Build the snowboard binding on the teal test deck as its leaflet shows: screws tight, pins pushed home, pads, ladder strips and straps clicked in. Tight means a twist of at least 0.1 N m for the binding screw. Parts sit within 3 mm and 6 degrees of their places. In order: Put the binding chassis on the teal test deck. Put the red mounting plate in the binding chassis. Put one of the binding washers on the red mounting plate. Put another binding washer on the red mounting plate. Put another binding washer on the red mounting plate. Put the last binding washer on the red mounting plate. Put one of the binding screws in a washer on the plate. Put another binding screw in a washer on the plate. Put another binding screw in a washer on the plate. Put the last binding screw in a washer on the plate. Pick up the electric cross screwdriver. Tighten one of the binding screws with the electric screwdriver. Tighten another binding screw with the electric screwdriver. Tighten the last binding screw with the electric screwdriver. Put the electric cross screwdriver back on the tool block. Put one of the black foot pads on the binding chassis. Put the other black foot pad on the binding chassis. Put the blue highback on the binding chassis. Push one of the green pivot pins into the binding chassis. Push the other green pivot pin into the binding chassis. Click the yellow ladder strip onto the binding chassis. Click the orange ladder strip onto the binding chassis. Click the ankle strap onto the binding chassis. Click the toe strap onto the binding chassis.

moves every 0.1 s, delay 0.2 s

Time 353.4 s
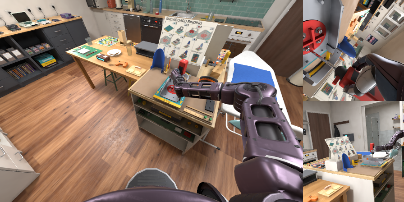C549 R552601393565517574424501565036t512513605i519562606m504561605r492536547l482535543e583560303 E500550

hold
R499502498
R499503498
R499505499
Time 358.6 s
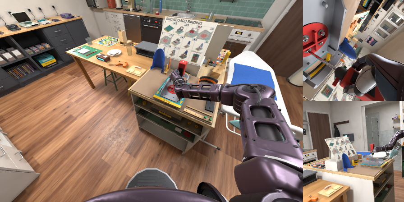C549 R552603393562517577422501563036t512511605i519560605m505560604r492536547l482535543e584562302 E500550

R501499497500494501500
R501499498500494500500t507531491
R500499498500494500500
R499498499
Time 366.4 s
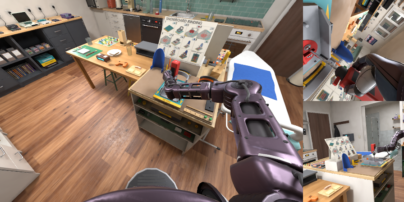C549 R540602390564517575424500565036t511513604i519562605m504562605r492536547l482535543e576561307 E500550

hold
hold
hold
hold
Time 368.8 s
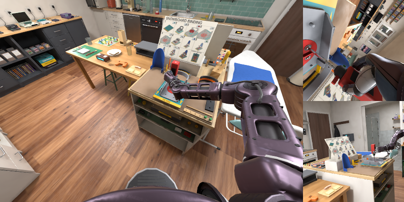C549 R539602390549518585413501550036t514512605i521561605m506561605r492536547l482535543e583559303 E500550

hold
Rt499529492i498486497
hold
R499498499t497528492
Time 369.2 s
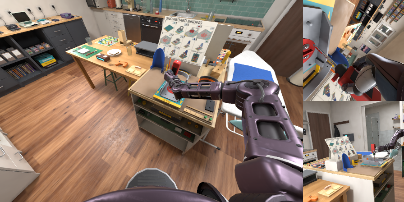C549 R539600389549518585413501550036t517513605i520562605m505561605r492536547l482535543e583558303 E500550

R499493499
R499486499
R499479498
R500475498t497528492
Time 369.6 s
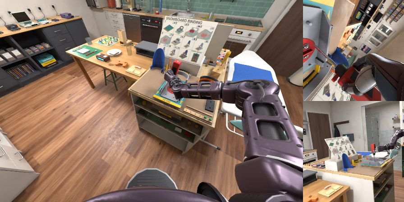C549 R539599390549518585413501550036t516513605i519562605m504561605r492536547l482535543e583558302 E500550

R507476497500501499500
R515480496500503498500e509484494
R528486496500506497500e513488491
R537491496500507495500e515492489
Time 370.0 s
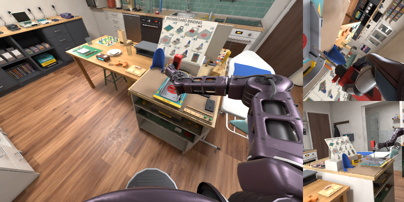C549 R541590389550518585414501550036t515513605i519562605m504561606r492536547l482535543e586552301 E500550

R542494498499508495500e516494488
R543492501499509495500e513491489
R542491505499509494500t498528492i499486497m501486495
R537490509498508494500
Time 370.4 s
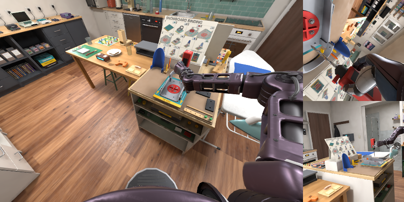C549 R556586388559515580419506558036t514513604i519562605m504561606r492536547l482535543e592548297 E500550

R529491509498506496500
R519493507499504497500
R509495503
hold
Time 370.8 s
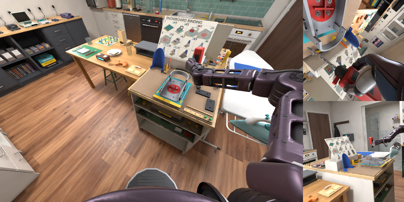C549 R572582391568513572427514567036t512513604i520562605m506562606r492536547l482535543e594544294 E500550

hold
B501499500
Rt502528493m498485495 B505495500
B512486501
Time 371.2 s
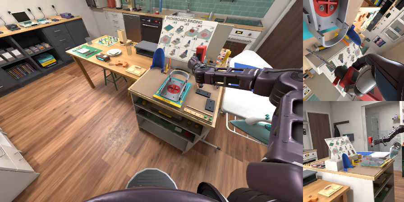C549 R575582392570512571428515568036t511513604i520562605m507562606r492536547l482535543e594544294 E500550

B521476501
B530468501
B536461501
B539458502
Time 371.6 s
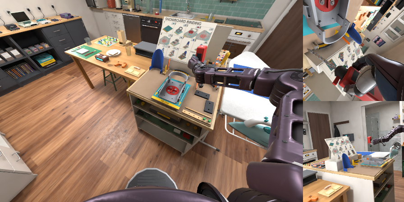C549 R576581393570512571428515568036t511513604i520562605m505562606r492536547l482535543e596544295 E500550

B542455502
Rt503528493 B541456502
B538458501
B534463501
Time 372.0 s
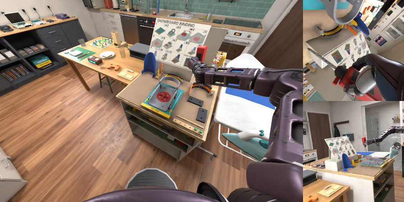C549 R575582393570512571428515568036t512513604i520562605m505562606r492536547l482535543e594544294 E500550

B528469501
B520478501
B511488501
hold
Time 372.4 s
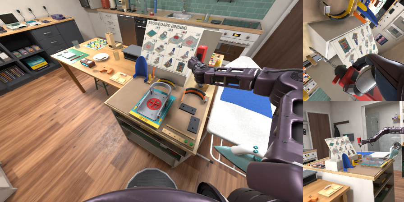C550 R575582392570512571428515568036t513513605i520562605m505562606r492536547l482535543e593544293 E500550

hold
hold
hold
hold
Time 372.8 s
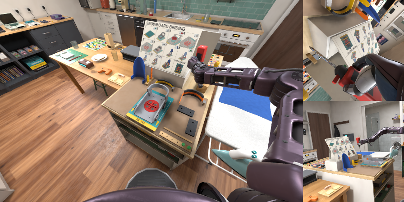C549 R575581392570512571428515568036t513513605i520562605m505562606r492536547l482535543e594544294 E500550

hold
hold
hold
hold
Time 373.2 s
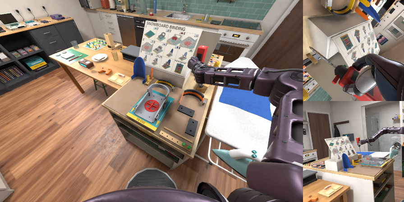C549 R575582392570512571428515568036t513513605i520562605m505562606r492536547l482535543e594544294 E500550

hold
R506500500501501501500t500528492
R514501500502502502500
R524503501503503502500
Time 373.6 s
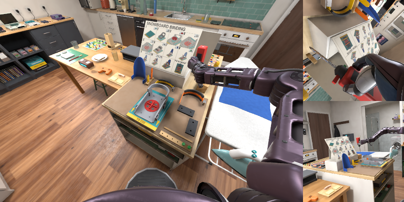C549 R575582392570512571428515568036t513513605i520562605m505562606r492536547l482535543e594544294 E500550

R532505503503504503500
R537506504504505504500
R538506504504505504500
R536507505504504504500e504511497
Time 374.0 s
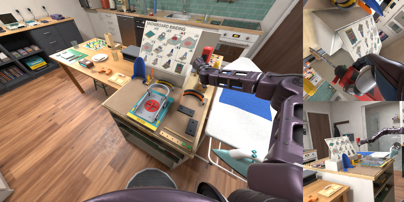C549 R585584394572512568431510571036t513513605i520562605m505562606r492536547l482535543e597548292 E500550

R531507506504504503500
R523507508503503502500
R515507511
R510507513
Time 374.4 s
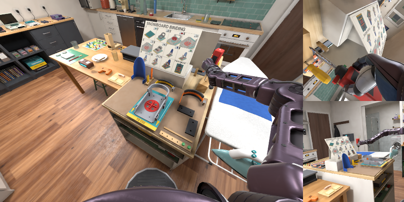C549 R601587396576513564435502576036t513513605i520562605m505562606r492536547l482535543e598553291 E500550

R506506511
R502503505
R500499500
hold
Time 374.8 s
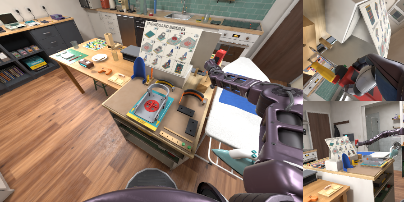C549 R607591401576513563436501577036t513513605i520562605m505562606r492536547l482535543e594558294 E500550

hold
R499500497500500499500
R500502496500500498500
R500504496
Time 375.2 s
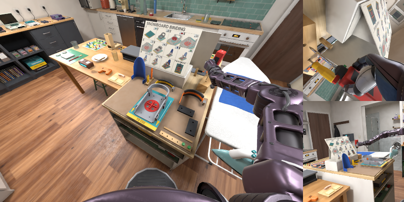C549 R607592402577513563436501577036t513513605i520562605m505562606r492536547l482535543e594558294 E500550

R499505497
R498505498
R498504499t499528493i499487497m500485494
R499502499
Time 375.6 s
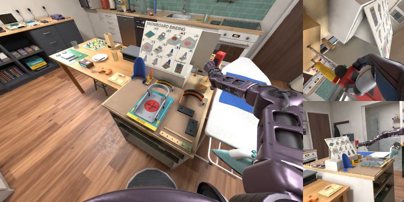C549 R608594401577512563436502577036t513513605i520562605m505562606r492536547l482535543e594560294 E500550

hold
hold
R498505498
R499512499
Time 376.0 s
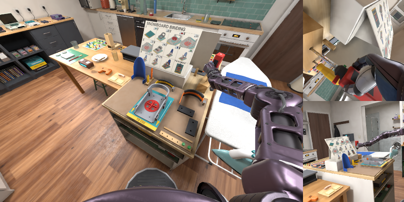C549 R608596401577512563436502577036t513513605i520562605m506561605r492536547l482535543e594561294 E500550

R499518499
R499519499
R498517498
R499515498
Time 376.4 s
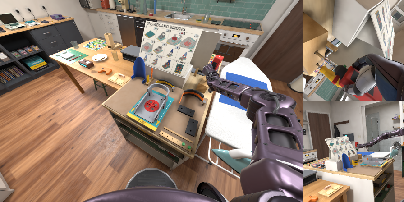C549 R608601401577512563436501577036t513513605i520562605m506561605r492536547l482535543e592565295 E500550

R499511498e494508504
R499508498e495505504
R499504498
hold
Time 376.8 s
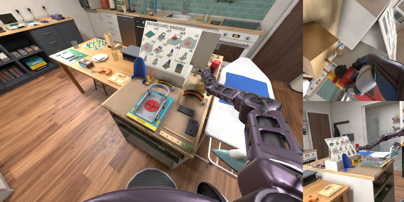C549 R608608401577512563436501577036t513513605i520562605m506561605r492536547l482535543e590569296 E500550

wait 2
Rt499515498i499493499m500492498
Rt500499500i500499500m500499500
Rt500498500i500502500m500502500
Rt500496500i500504500m500504500
Rt500491500i500510500m500510500r500500501l500500501
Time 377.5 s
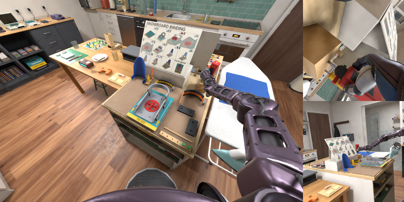C549 R608609401577512563436501577038t513512605i520563605m506562605r492536547l482535543e589570296 E500550

R499499499t499486499i500518499m500519499r500497503l501498502
Rt499490500i500513500m500514500r500498505l500498504
Rr500499503l500499503
Rm500501500r500500502l500500502
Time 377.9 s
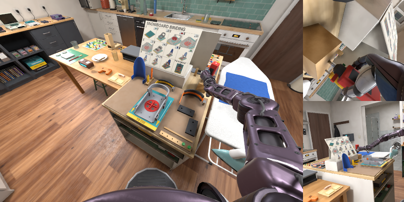C549 R608609401577512563436502577057t513503605i520573606m506572606r492535548l482534544e589570296 E500550

Rt500501500r500501503l500501503
hold
Rl500500502
Rr500500502
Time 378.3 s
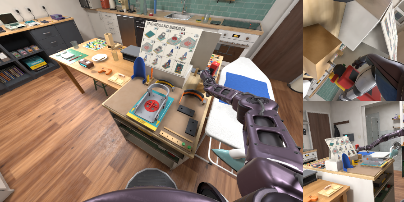C549 R608609401577512563436502577070t512498605i520580605m506580605r492534552l482533547e589570296 E500550

hold
Rr500499501l501499501
R496498495
R492498488
R489497480
